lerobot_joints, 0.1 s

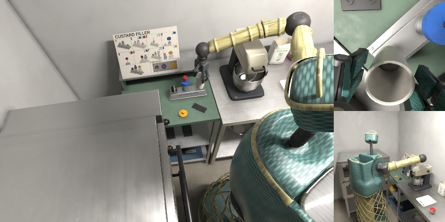R joints 109 43 60 105 100 71 -39, 738 -200 156, 0 0 -100, 100 8 0, 72. Torso joints 778. Base. Camera 18 475 1213, 49 -26 -83, -57 -82 -8
{"j1.pos": 109.2, "j2.pos": 43.5, "j3.pos": 59.9, "j4.pos": 104.6, "j5.pos": 100.0, "j6.pos": 70.7, "j7.pos": -38.7, "grip.pos": 64, "t1.pos": 778.4, "forward.pos": 0.0, "left.pos": 0.0, "turn_left.pos": 0.0}

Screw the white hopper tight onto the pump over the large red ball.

{"j1.pos": 109.2, "j2.pos": 43.5, "j3.pos": 59.9, "j4.pos": 104.6, "j5.pos": 100.0, "j6.pos": 70.7, "j7.pos": -38.7, "grip.pos": 64, "t1.pos": 778.4, "forward.pos": 0.0, "left.pos": 0.0, "turn_left.pos": 0.0}
